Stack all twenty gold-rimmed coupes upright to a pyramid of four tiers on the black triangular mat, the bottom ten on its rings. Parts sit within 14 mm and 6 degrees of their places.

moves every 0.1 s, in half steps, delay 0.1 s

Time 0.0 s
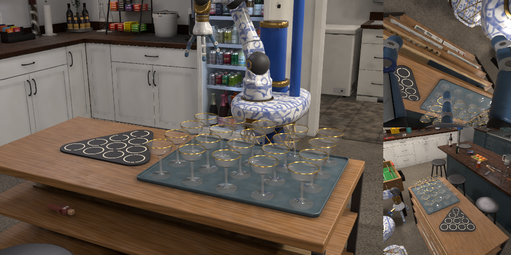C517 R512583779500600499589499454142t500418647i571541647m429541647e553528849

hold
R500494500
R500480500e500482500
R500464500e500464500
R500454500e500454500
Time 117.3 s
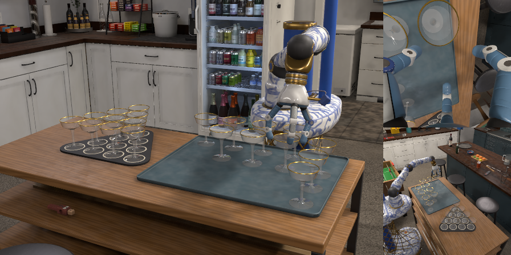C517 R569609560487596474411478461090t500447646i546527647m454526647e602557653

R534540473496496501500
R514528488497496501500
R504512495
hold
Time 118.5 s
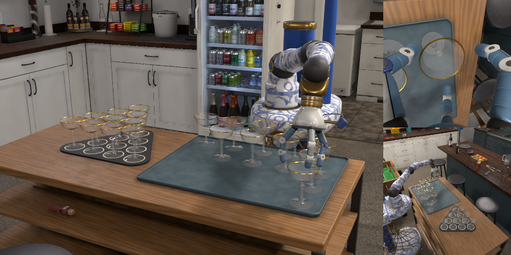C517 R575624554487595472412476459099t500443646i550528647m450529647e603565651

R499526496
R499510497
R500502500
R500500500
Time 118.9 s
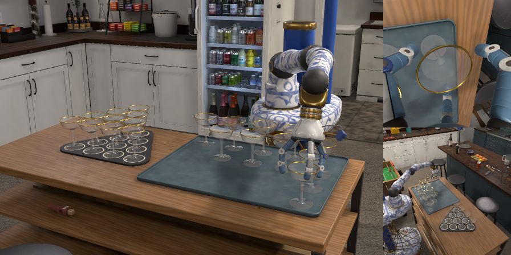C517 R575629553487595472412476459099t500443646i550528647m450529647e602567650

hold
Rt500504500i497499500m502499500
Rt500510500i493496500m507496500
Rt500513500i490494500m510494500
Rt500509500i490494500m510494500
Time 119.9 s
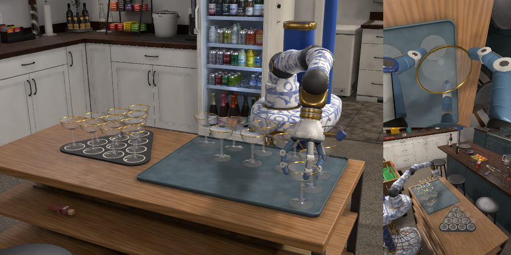C517 R575629553487595472412476459073t500456646i538522647m461523647e602567650

R500478500i489494497m513493497
R499460502i490495498
R497448503
R494446506i490496498m512492497
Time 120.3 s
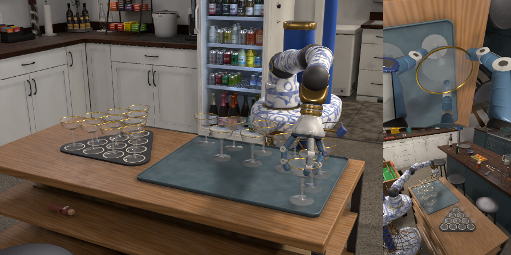C517 R575624553487595472412476459071t500457646i537520646m461522646e601564650

R477460520
R459474538501502498500e525456520
R441478557
R427476567500502500500
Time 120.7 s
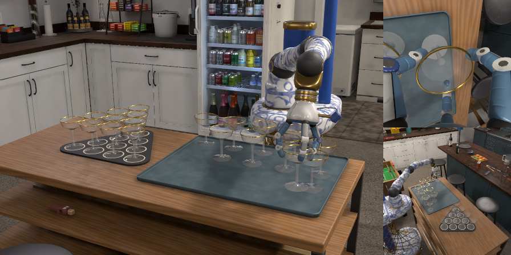C517 R569617559488595472412477460071t500457646i537521646m461522646e605555654

R421476574
R418476575
R418478575502502501500e488454526
R418478575e483460522
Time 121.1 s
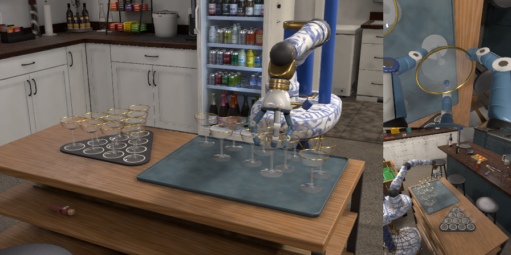C517 R552612574488595471411476460071t500457646i537521646m461522646e604542661

R419476573502502501500e476462522
R418476575e472464523
R418478575502502501500
R418478575
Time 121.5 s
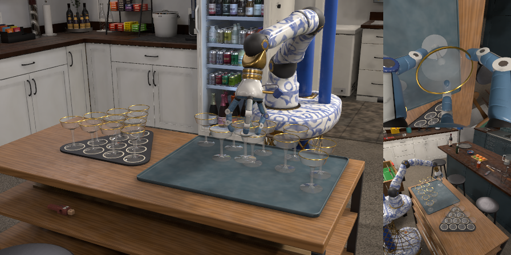C517 R534607590487595471411476461071t500457646i537521646m461522646e598534666

R418476575502504501500
R418476575
R419478573e459482517
R419478573501502498500e458486514
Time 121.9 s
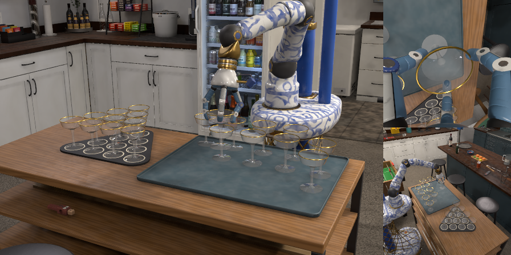C517 R517602606486595472410476463071t500457646i537521646m461522646e590528671

R420478576e455488516
R420478576502502501500
R421476574
R421478574502502501500
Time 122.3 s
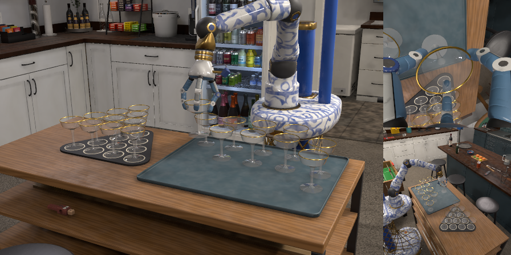C517 R499598622486595472410476463071t500457646i537521646m461522646e579526675

R419478573
R419476573500502500500e443504514
R420478576e441508513
R420478576500502500500
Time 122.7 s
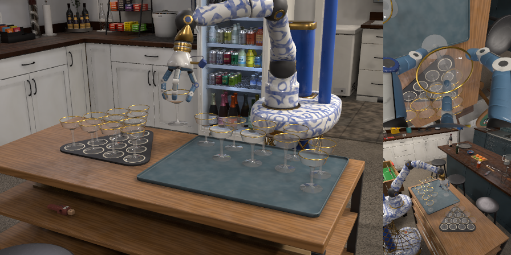C517 R482593638486595472410477464071t500457646i537521646m461522646e567526678

R419478573
R419478573500502500500
R421478574
R421482574499502502500
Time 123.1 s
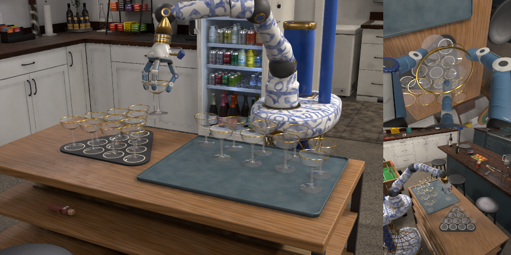C517 R464588654486595473409477465071t500457646i537521646m461522646e551529685

R419490573499504502500e425536533
R421502572e422542535
R427520566
R438534558
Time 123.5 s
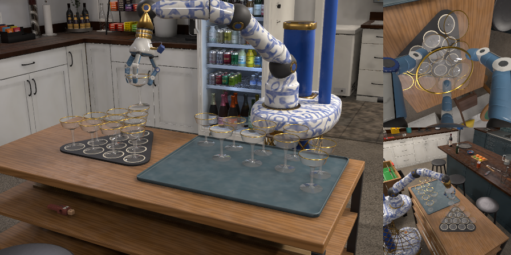C517 R447587670486595473409477467071t500457646i537521646m461522646e535538693

R458538541
R476534522500502500500
R491518508
R497504503
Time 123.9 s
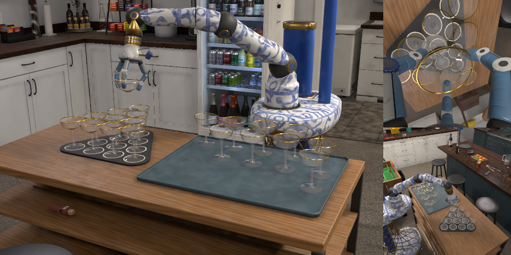C517 R439595677486595473408477467071t500457646i537521646m461522646e529543696

hold
hold
R500500500
R500504500501500503500
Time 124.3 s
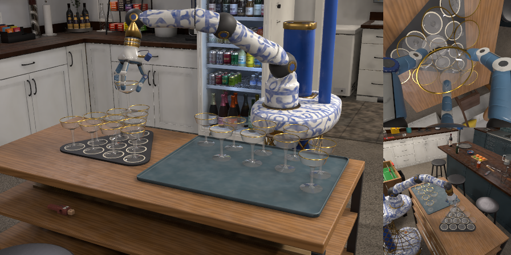C517 R439595678485595473408477467071t500457646i537521646m461522646e529543696

R500508500503500503500
R502508501504500501500
R502510501504500501500
R500510500
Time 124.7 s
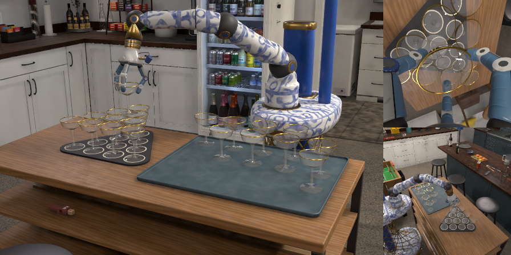C517 R439598678484595475409476467071t500457646i537521646m461522646e530543695

R501510498i490497498m513491497
R500510500
R500508500
R500506500
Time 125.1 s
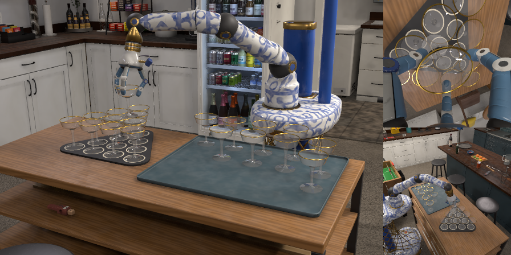C517 R439600678484596475409476467071t500457646i536521646m461522646e530543694

R500504500
Ri491496499m514492497
hold
hold
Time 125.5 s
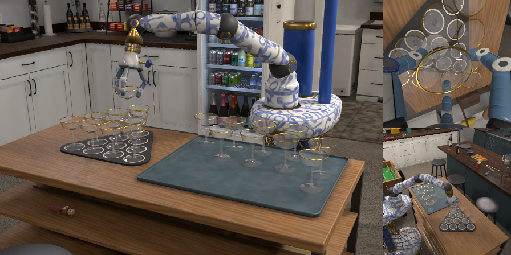C517 R439601678484596475409476467071t500457646i537521646m461522646e530543694

Rt500505499i494497499m509495498
Rt500501500i498499500m502499500
Rt500499500i500501500m499500500
Rt500499500i501501500m499500500
Rt500498500i502501500m499501500
Rt500498500i502501500m498501500
Rt500493500i506504500m494504500
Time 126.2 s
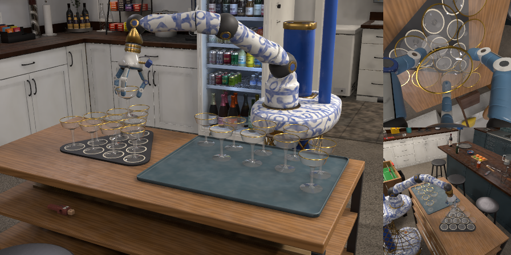C517 R439600678484596475409476467076t500454646i539522646m458523646e530543694

Rt500491500i508505500m494504500
Rt500493500m496503500
Ri504502500
hold
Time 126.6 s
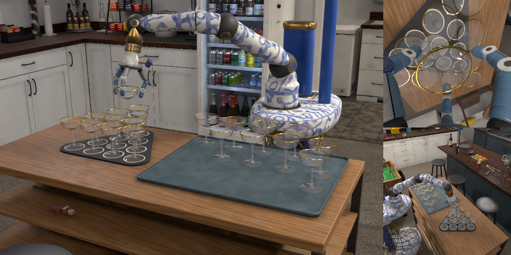C517 R439600678484596475409476467092t500446646i546527646m453527647e530543694

hold
R501494503
R503476505
R502458507
R502448507
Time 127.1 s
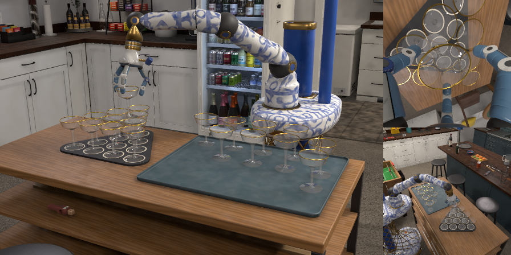C517 R439596678484596475409476467093t500446646i547527646m453527647e530542695

R508450502
R521466492500496500500
R541484481502494501500e540472473
R564494468504492501500e565460457
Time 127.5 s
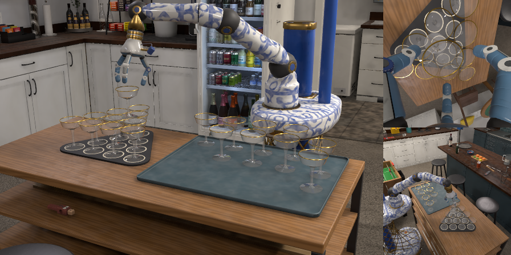C517 R443588677484596475410476464093t500446646i547527646m453527646e535537694

R584498459504490501500e582450458
R595500456504488499500e590450465
R600500453506486500500e592454474
R601502452506486500500e591456482
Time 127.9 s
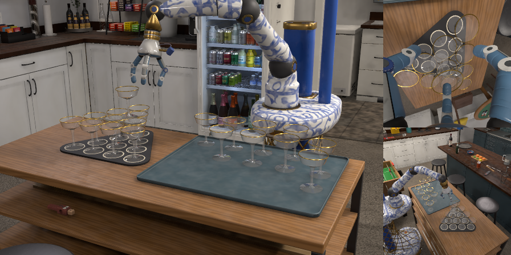C517 R463589668485596477414476456093t500446646i547527646m453527646e554526687

R601502452506488500500e589462490
R601502452506488500500e585466497
R601502452504486499500e580470504
R601502452504486499500
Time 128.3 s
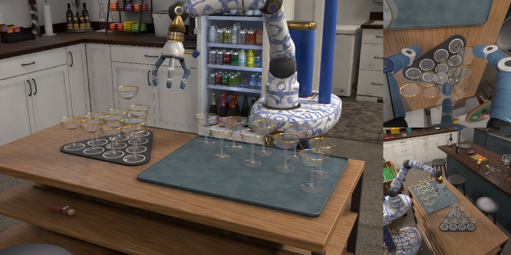C517 R485589657486597479418476447093t500446646i547527646m453527646e573518686

R601504452506486500500
R601504452506486500500
R599504451504488499500
R599504451504488499500e560488516
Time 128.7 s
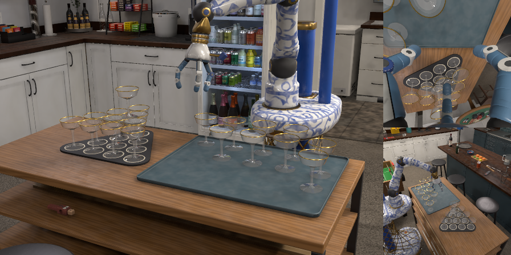C517 R506590647487597481424477439093t500446646i547527646m453527646e588513691

R601504452506486500500e557494513
R601504450506486500500e552494514
R599504451504488499500e548496513
R598506453504488499500e545500510
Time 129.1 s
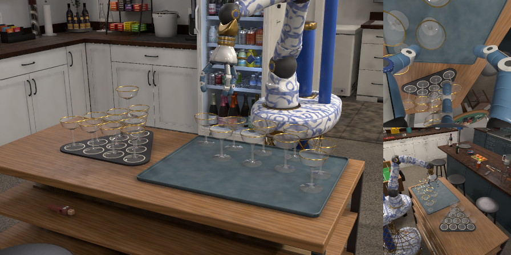C517 R528591637487598483431479431093t500446646i547527646m453527646e600512694

R600508453504486499500e544504507
R600508453504486499500
R598510453504486501500
R598514453504488501500
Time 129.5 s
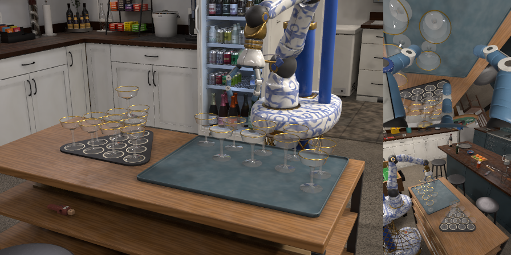C517 R550593627488598486438481424093t500446646i547527646m453527646e610513695

R598518453504488499500
R598524453504486499500e542520486
R598530455504486501500e545526483
R599532457504486501500e543526482
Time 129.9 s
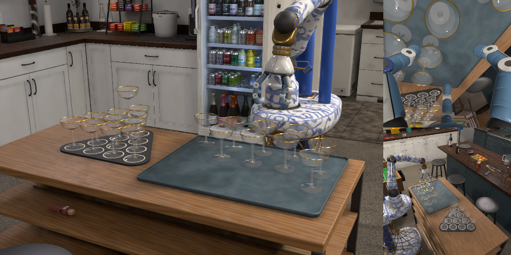C517 R571598617488599488446484417093t500446646i547527646m453527646e619517692

R596534459504486499500e539528481
R594538460504488499500e538532478
R590544459502488501500e536534478
R578552463502488501500e532536476
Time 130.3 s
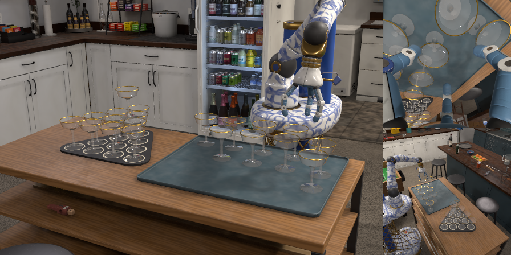C517 R592607608488599491454486412093t500446646i547527646m453527646e628524688

R561556473502488501500
R539552483502490501500
R520538489501494498500
R508518496501498498500
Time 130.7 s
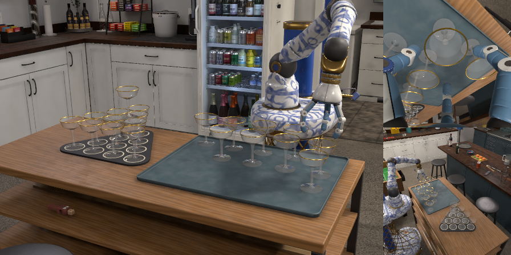C517 R601617604489599492460488409093t500446646i547527646m453527646e632530683

R500504500
hold
hold
R502516501t500498500i502501500m498501500
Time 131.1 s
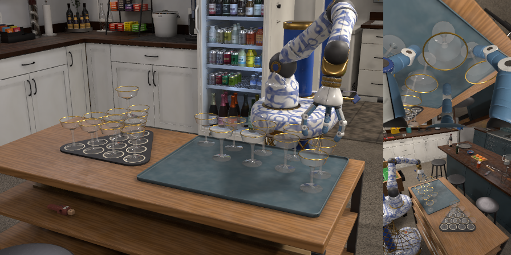C517 R601618604489599492460488409093t500446646i547527646m453527646e632531683

R504532501
R502538501m499501500
R498536499
R498526499
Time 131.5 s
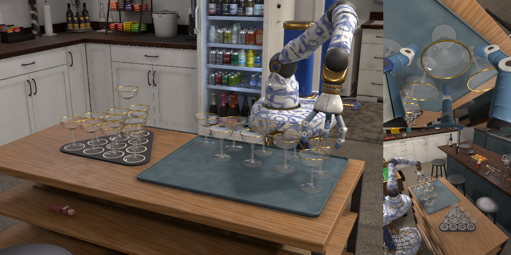C517 R602626604489599492460488409096t500444646i548528647m452528647e633533681

R500516500
R500506500
hold
hold
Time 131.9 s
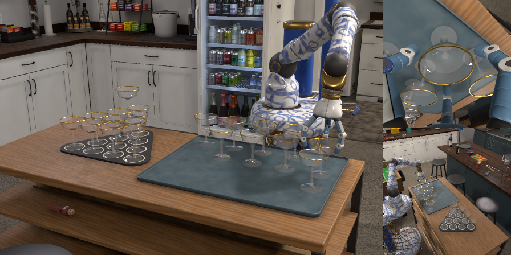C517 R602628604489599492460488409096t500444646i548528646m452528647e633534680

Rt500504500i497498500m503499500
Rt500509500i493496500m507496500
Rt500512500i489494500m510494500
Rt500511500i490494500m510494500
Rt500503500i495497500m505497500
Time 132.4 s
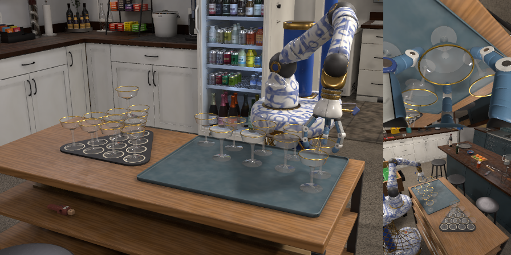C517 R602628604489599492460488409076t500454646i540523647m460523647e633534680

Rt500506499i492495499m509495499
Rt500511498i486492497m514492497
hold
R500496500
R499480502
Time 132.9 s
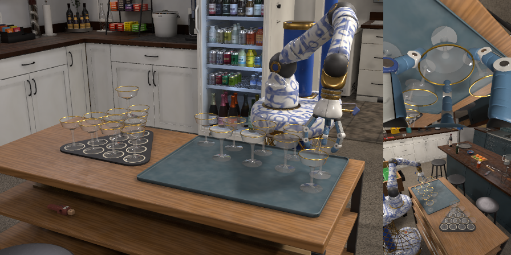C517 R602628604489599492460488409074t500455646i539522646m461522646e633534680

R497456501m512493498e500486513
R497428503e495478522
R494408505e488470526
R486398512e480462531
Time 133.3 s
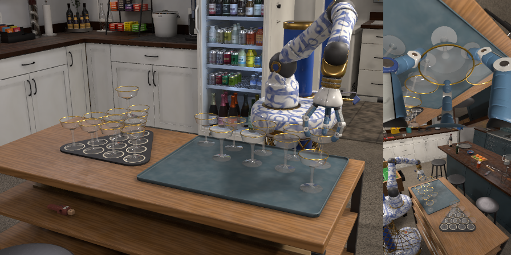C517 R601614604489599492460488409074t500455646i539522646m461522646e631529684

R472398523e475460534
R455408536e472458537
R440424546
R427444555
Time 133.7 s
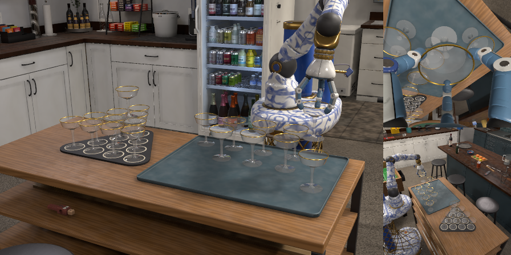C517 R592594611489599491461488409074t500455646i539522646m461522646e625519693

R417460560
R410470562
R408478562e458472535
R406484561e460478529
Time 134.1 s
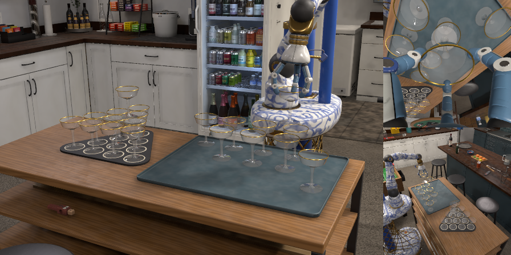C517 R574587624489599491461487409074t500455646i539522646m461522646e615511702

R406488561e458478529
R404490560i488492498m512492498e454480526
R404492560e456484522
R405492558e459488517
